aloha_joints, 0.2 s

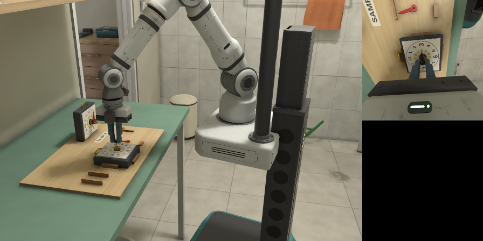R joints -52 29 109 1 41 -51, 371 397 89, 0 1 -100, -98 -21 0, 14. Torso joints 486. Camera -309 1289 626, 40 -83 -39, -90 -43 -1
[-0.903, 0.515, 1.904, 0.010, 0.717, -0.891, 0.13, 0.486]

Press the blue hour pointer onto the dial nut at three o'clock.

[-0.903, 0.514, 1.906, 0.010, 0.716, -0.889, 0.00, 0.486]
